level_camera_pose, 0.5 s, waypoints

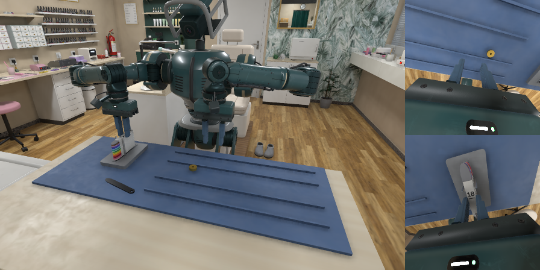R -279 344 744, 0 100 0, -96 0 28, 17. L 34 314 630, 0 100 0, -96 0 28, 37. Base. Camera 442, 0 43 90, 100 0 0
R430586436500600500404500528017 L508579407500600500404500528037 B500500500

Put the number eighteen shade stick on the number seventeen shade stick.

R430586436501600500404500529030 L509579407500600501404500528037
